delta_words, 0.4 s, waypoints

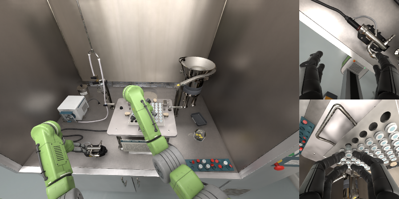R 3 554 487, 30 90 31, -71 0 70, 16, tips 18 -17 146, 18 15 146, -18 11 145, -18 -11 144. L -432 683 289, 0 100 0, 82 0 57, 126, tips 18 74 147, 18 -74 147, -18 -74 147, -18 74 147. Base. Head 0 41. Camera 826, 0 66 75, 100 0 0

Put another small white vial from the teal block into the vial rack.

R down 9 close 15t500504499i500494498m500500500r500500500 L right 0 tipaway 0 B500500500
